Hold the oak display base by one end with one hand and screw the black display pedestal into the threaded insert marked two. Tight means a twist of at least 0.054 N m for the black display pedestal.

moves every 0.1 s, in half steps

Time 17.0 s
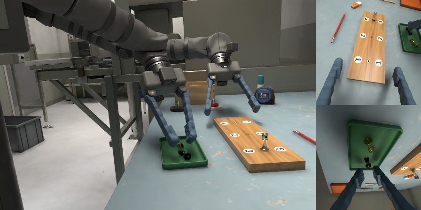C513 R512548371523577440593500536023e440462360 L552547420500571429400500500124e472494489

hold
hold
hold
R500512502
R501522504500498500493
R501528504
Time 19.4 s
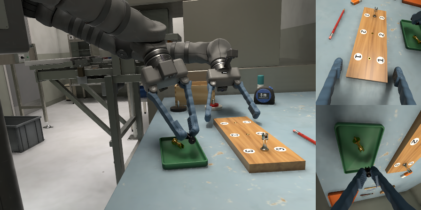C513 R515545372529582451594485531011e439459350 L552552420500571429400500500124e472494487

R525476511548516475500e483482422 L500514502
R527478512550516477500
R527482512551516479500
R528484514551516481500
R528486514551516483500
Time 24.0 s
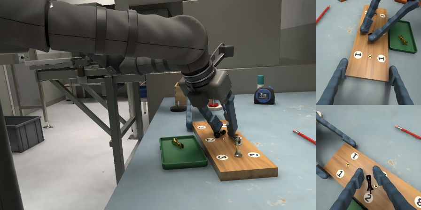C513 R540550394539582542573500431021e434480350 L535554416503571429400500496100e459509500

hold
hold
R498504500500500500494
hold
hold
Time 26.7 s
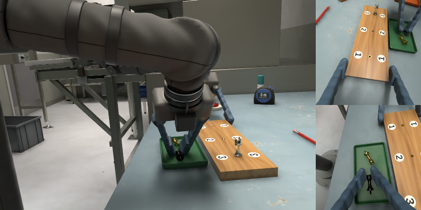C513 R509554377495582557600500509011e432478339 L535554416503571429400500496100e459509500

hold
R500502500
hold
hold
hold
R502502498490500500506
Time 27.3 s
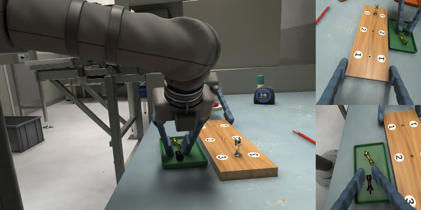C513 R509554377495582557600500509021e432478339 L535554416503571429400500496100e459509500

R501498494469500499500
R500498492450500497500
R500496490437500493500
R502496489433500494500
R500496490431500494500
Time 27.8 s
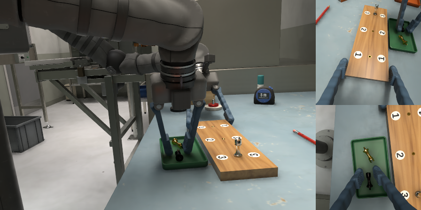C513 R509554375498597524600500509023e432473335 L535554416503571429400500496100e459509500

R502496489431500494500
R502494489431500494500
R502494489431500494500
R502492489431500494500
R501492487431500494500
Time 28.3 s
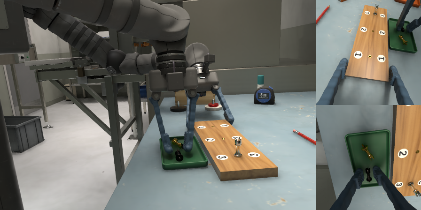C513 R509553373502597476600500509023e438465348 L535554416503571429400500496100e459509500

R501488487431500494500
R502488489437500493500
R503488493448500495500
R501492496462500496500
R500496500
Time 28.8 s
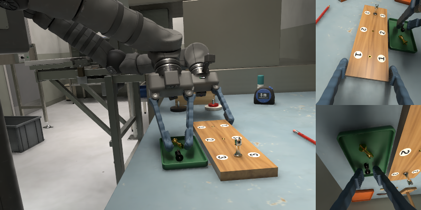C513 R509551371506581442600500509023e439465369 L535554416503571429400500496100e459509500

hold
hold
hold
hold
R500502498502504500500
R499504496504508501492
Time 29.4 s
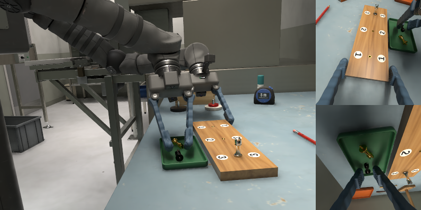C513 R509551371506580440600500509023e439466372 L535554416503571429400500496100e459509500

R499510496504508501500
R499516496
R498518498502502500500
R498516500
R500510500
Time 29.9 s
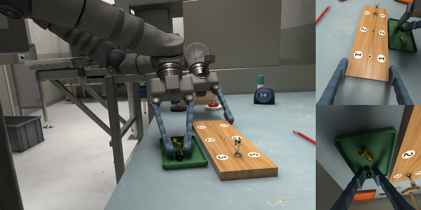C513 R509554371503581442600500505015e438469373 L535554416503571429400500496100e459509500

hold
hold
R500502500500500500494
hold
R500502500500500500494
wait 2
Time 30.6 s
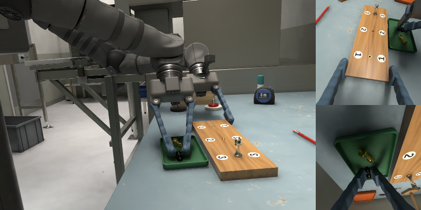C513 R509554371503581442600500505011e438469373 L535554416503571429400500496100e459509500

hold
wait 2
R509468502508502492500
R518438506519504486500
R530428506533508474500
R533442511546512465500e496452360
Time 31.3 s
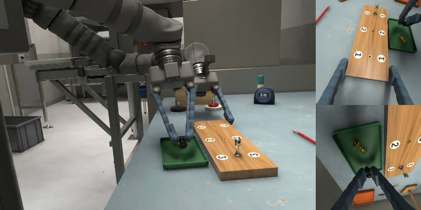C513 R511547372508586449600493503011e440461364 L535554416503570429400500496100e459509500

R538460516555514461500
R543466519561516460500
R546472523566518463500
R546476523568518465500
R546480523569518469500
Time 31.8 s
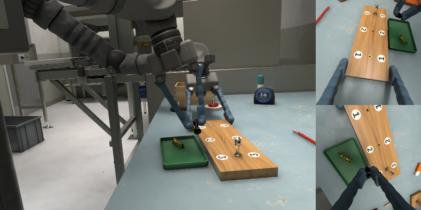C513 R520540376529595489593469481011e435462337 L535554416503570429400500496100e459509500

R546484523570516473500
R544488523570516475500
R544492523571516478500
R540496522571516480500
R537498521574514484500
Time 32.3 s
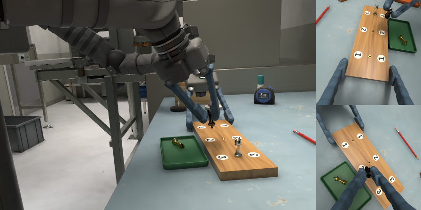C513 R529538382544585530585472456011e427476325 L535554416503570429400500496100e459509500

R532500518575512488500
R529502512576510490500
R524506509576510492500
R520512508572508494500
R520528506553506497500
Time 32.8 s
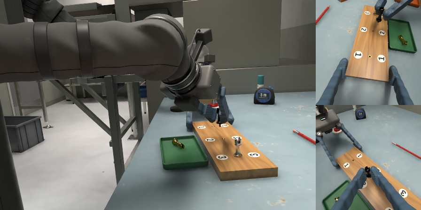C513 R534539384550558564581495441011e420492327 L535554416503570429400500496100e459509500

R518540506530502498500
R511536506
R507522503
hold
hold
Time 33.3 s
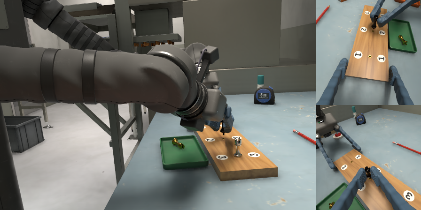C513 R536544385551552569581500441011e421495334 L535554416503571429400500496100e459509500

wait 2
R498502500
R498508500498502500500
R498510500496502501500
R498510500
R500508500
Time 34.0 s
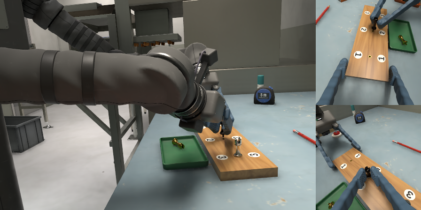C513 R536545385551553568580499440011e421496334 L535554416503571429400500496100e459509500

R500508500
R500506500
R500506500
R500506500
R500506500
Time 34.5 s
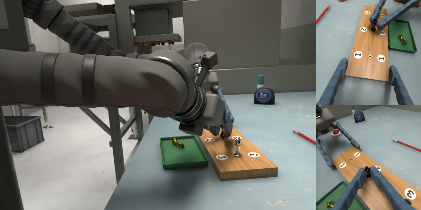C513 R536547385551553568580499440011e421496334 L535554416503571429400500496100e459509500

R500506500
R500508500
R500500500
hold
hold
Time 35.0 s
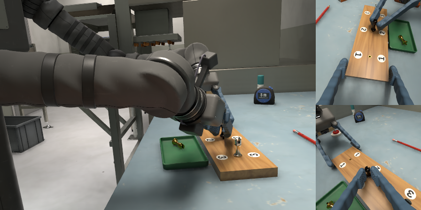C513 R536547385551553568580499440011e421496334 L535554416503571429400500496100e459509500

hold
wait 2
R500500500500516500500
R500502500500532500500
R500502500500544500500
R498502500500548500500
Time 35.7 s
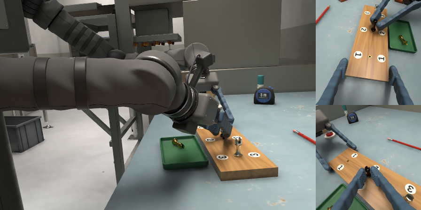C513 R536547385560554560571499430011e416500330 L535554416503570429400500496100e459509500

R498502502500550498500e457538483
R498502502502548498510e462546506
R498500502502534498500e473540516
R500500502
hold
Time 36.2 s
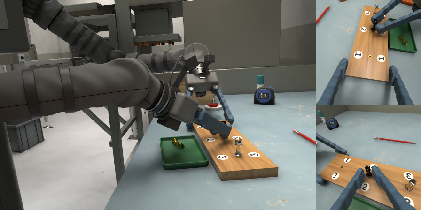C513 R536547385575553540548498413021e409508330 L535554416503570429400500496100e459509500

R502500500500502502500
R500498500493502514500
R500494500485504526500
R502490500479506535500
R502490500476508538500
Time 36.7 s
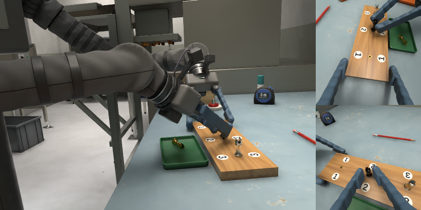C513 R536546385569563535547498412021e413503330 L535554416503571429400500496100e459509500

R504492499474508540500
R504492499474506540500
R504492499474506542500
R504492501474506542500
R502494502474508542500
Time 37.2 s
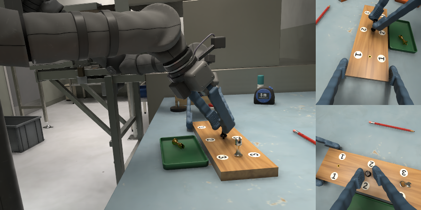C513 R537545385552583521544495410021e428487339 L535554416503571429400500496100e459509500

R500496500474508540500
R500498498477506534500
R498496498479498527497
R498496498474460514500
R498498500466416505500
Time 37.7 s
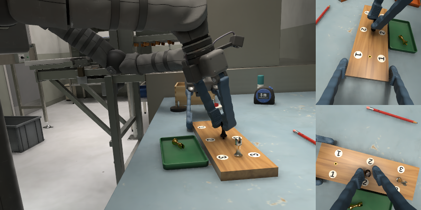C513 R537545386530595505547490412021e438472361 L535554416503571429400500496100e459509500

R498500498461382498500
R500500500458368497500
R500500500460362496500
R500500500460362496500
R500500500460360496500
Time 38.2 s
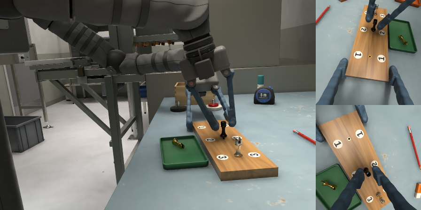C513 R537545385528596503595473487018e438470363 L535554416503571429400500496100e459509500

R500500498458360497500
R500500500458360497500
R500500500458362497500
R500500500458362497500
R502500500458362497500
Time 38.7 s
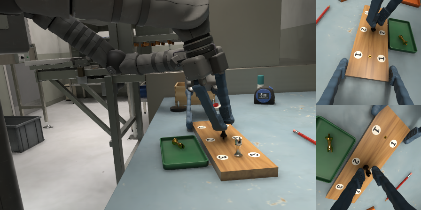C513 R537545385528596503559481578018e439468363 L535554416503571429400500496100e459509500

R500500500460360496500
R500500500460360496500
R500498500460360496500
R500500500458360497500
R500500500458362497500
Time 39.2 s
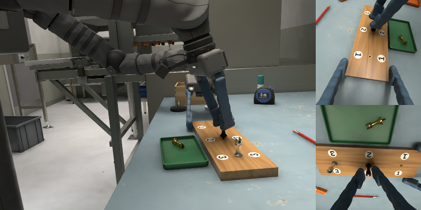C513 R537545385528596503466508594018e439467362 L535554416503571429400500496100e459509500

R500500500458362497500
R500500500458362497500
R500500498458360497500
R500500498459360499500
R502500500461360498500
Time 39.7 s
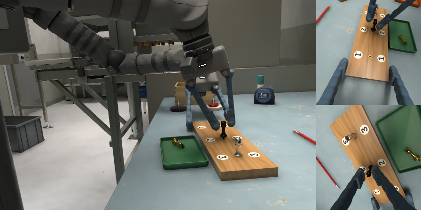C513 R537545385529596502406528518018e439466361 L535554416503571429400500496100e459509500

R500500502461362498500
R500500500460362496500
R500500500458360497500
R500500500463374498490
R500500500485448499500
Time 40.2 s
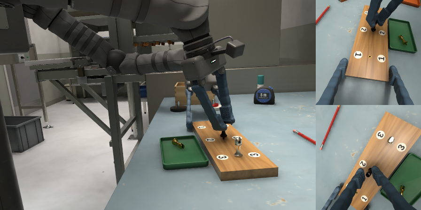C513 R537545385529596503436521426018e439465362 L535554416503571429400500496100e459509500

R500500500510534500500
R500500500529600502500e497508497
R500500500537628502500e498510500
R500500500540638504500
R500500498542640503500
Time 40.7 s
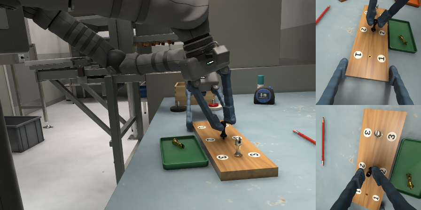C513 R537545385528596503408528473018e439466362 L535554416503571429400500496100e459509500

R500500500542640503500
R500500500542640503500
R500500500542642503500
R502498500542642503500
R502498500541642501500
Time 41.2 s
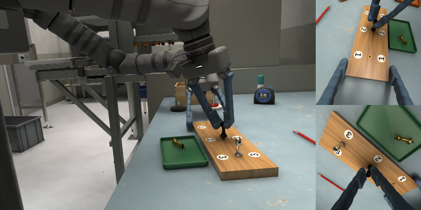C513 R537545385528596503430518569011e439467363 L535554416503571429400500496100e459509500

R502498500539640502500
R500498500540640504500
R500500500542640503500
R500500500542642503500
R500500500542642503500
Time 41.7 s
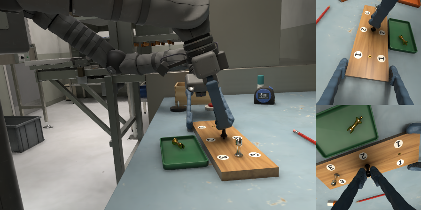C513 R537545385528596503521491597010e439467363 L535554416503571429400500496100e459509500

R500502500542642503500
R500502500542640503500
R500502500542640503500
R500502500542640503500
R500504500542642503500e497514503
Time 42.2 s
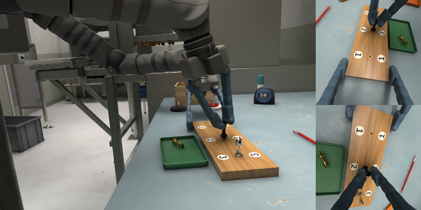C513 R537544385528596503591472529011e439468363 L535554416503571429400500496100e459509500

R500504500542642503500
R500504500542640503500
R500504500542640503500
R500504500542640503500
R500504500540634504500
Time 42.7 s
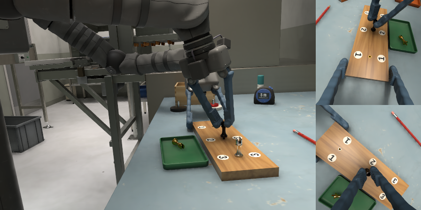C513 R537544385528596503571481432010e438470363 L535554416503571429400500496100e459509500

R500504500529596502500
R500504500516554501500
hold
hold
hold
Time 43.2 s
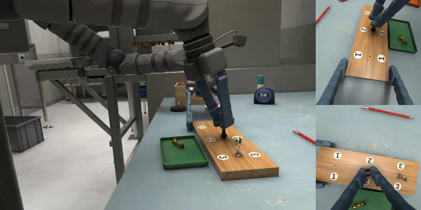C513 R537544385529596503536492407010e438471362 L535554416503570429400500496100e459509500

hold
R500504500487454499508
R500504500473410500500
R500504500463376498500
R500504500458362497500
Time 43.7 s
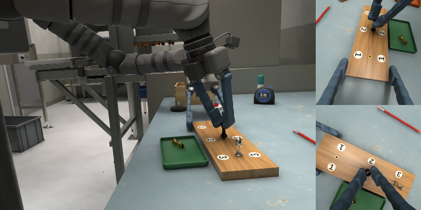C513 R537545385528596503567483428018e438470363 L535554416503571429400500496100e459509500

R500500500458358497500
R500498500458358497500
R500498500458360497500
R500500500458360497500
R500500500458360497500
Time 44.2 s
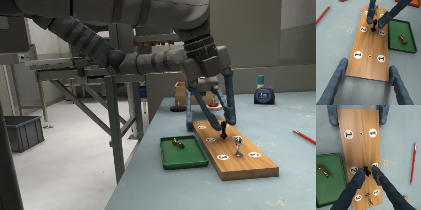C513 R537545385528596503595472513018e439468363 L535554416503571429400500496100e459509500

R500500500460358496500
R500500500460358496500
R500500500458360497500
R500500500458360497500
R500500500458360497500
